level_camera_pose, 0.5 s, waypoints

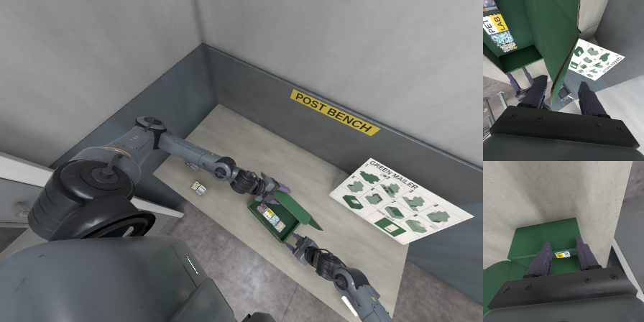R 236 854 -38, -35 86 37, -72 0 -69, 47. L 169 675 138, 80 59 -12, 55 -65 52, 60. Base. Camera 942, 0 92 40, 100 0 0
R559713241465586537428500431047 L542669284580559488555435552060 B500500500

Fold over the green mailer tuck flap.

R559715240465587536428500431047 L542668284579560486557438554060
